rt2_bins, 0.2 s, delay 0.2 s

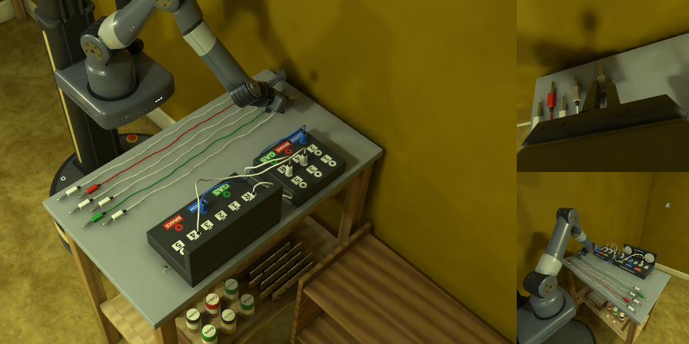R 506 337 834, 0 79 -61, 100 0 1, 13. Base. Camera 1470 -730 2144, -47 46 -75, 68 73 2

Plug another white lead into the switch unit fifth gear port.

0 131 121 166 101 109 151 255 128 128 128
